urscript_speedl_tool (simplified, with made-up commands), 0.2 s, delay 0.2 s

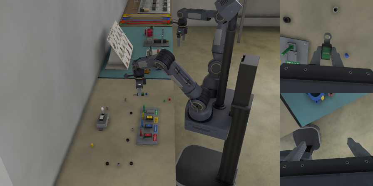R 290 931 2036, 0 100 0, 43 0 90, 110. L -35 1102 1602, 0 100 0, -2 0 100, 25. Base. Camera 1177, -2 57 82, 100 3 0

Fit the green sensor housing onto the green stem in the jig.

right: speedl(in_tool([0.000, 0.000, 0.000, 0.00, 0.00, 0.00]), a=5)
right: rq_move(0)
left: speedl(in_tool([-0.108, -0.201, -0.036, 0.03, 0.03, 0.14]), a=5)
left: rq_move(209)
set_base([0.000, 0.000, 0.00])
